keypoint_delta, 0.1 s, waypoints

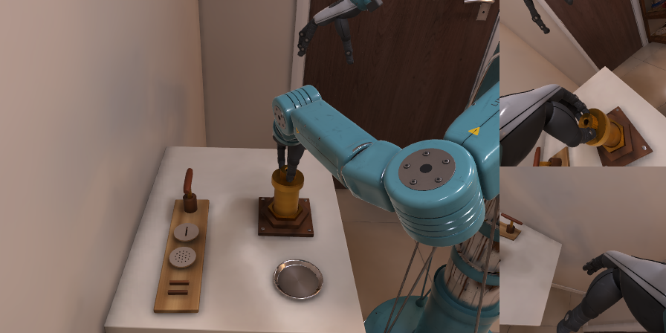R 183 366 973, 0 100 0, -90 0 44, 96, tips 15 -13 123, 21 106 124, 4 106 125. L 86 520 721, -1 100 0, 9 0 -100, 24, tips 15 -27 124, 23 -66 126, 5 -65 125. Base. Camera 657, 1 58 81, 100 -1 0

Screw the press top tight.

R500500500500501501500501501t500501500 L500501500478500524526499479t503470489i498516495m500512495 B500500500
